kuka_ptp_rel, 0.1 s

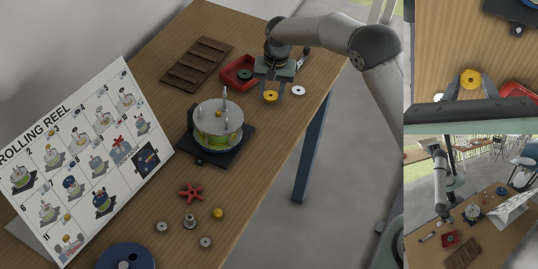R joints 17 42 -16 84 13 56 34, 568 -275 31, 0 0 -100, 94 33 0, 43. Torso joints 432. Camera 195 784 1056, 34 -59 -74, -87 -50 1

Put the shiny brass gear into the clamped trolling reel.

PTP_REL {A1 -1.00, A2 -1.22, A3 -0.53, A4 -0.68, A5 -0.18, A6 1.91, A7 1.95}
GRIP(33.2)
